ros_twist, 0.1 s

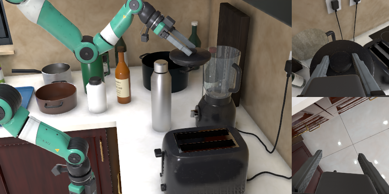R 333 -40 -13, 0 0 -100, 0 -100 0, 80. L 519 419 397, 80 7 -59, 9 -100 0, 51. Base. Camera 825 -617 799, -37 79 -48, 91 41 -3

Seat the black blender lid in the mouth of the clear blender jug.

right_twist: {linear: {x: 0.000, y: 0.000, z: 0.000}, angular: {x: 0.00, y: 0.00, z: 0.00}}
right_gripper: {position: 0.080}
left_twist: {linear: {x: 0.149, y: 0.177, z: 0.002}, angular: {x: 0.04, y: -0.07, z: 0.13}}
left_gripper: {position: 0.041}
cmd_vel: {linear: {x: 0.000, y: 0.000}, angular: {z: 0.00}}
